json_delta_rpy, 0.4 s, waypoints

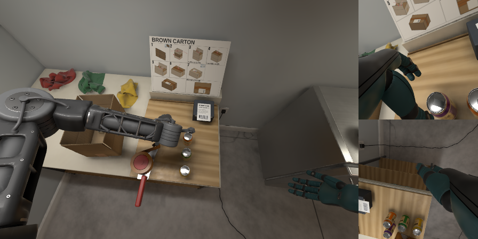R 349 -333 1128, 42 85 -31, -6 -32 -95, 30, tips 56 103 75, 27 143 97, 5 153 102, -18 145 97. L 496 107 959, 0 -1 -100, -88 -48 1, 74, tips 15 -2 125, 24 -91 126, 7 -92 126, -10 -40 66. Base. Head 10 62. Camera 224 11 1596, 46 8 -88, 17 -98 0

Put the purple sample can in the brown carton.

{"right": {"position": {"x": -0.1, "y": 0.7, "z": -0.5}, "rotation": {"roll": 0.2, "pitch": 0.0, "yaw": -0.1}, "grip": 0.30, "thumb": {"thumb_x": 0.6, "thumb_y": -0.4, "thumb_z": 0.1}, "index": {"index_x": -0.2, "index_y": -0.5, "index_z": 0.4}, "middle": {"middle_x": 0.0, "middle_y": 0.0, "middle_z": -0.1}, "ring": {"ring_x": 0.0, "ring_y": 0.6, "ring_z": 0.2}}, "left": {"position": {"x": -1.6, "y": -11.0, "z": -12.4}, "rotation": {"roll": 0.6, "pitch": -0.1, "yaw": 0.5}, "grip": 0.78, "thumb": {"thumb_x": 0.0, "thumb_y": 0.3, "thumb_z": 0.3}, "index": {"index_x": 0.0, "index_y": -0.2, "index_z": 0.0}, "middle": {"middle_x": 0.0, "middle_y": -0.2, "middle_z": 0.0}, "ring": {"ring_x": 0.0, "ring_y": 0.0, "ring_z": -0.4}}, "base": {"forward": 0.0, "left": 0.1, "turn_left": 0.0}}
